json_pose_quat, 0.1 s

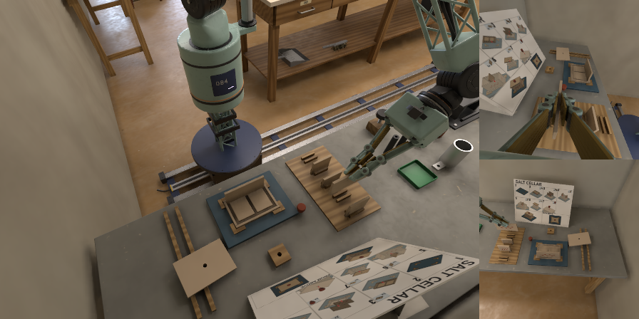R 870 104 949, 1 -76 -65, -100 -1 -1, 7. Camera 1120 -336 1575, -57 21 -79, 43 90 -7
{"arm": {"position": [0.870, 0.104, 0.949], "rotation": [0.294, 0.641, -0.641, 0.302], "gripper": 0.007}}

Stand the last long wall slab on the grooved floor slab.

{"arm": {"position": [0.870, 0.104, 0.959], "rotation": [0.298, 0.639, -0.640, 0.304], "gripper": 0.000}}
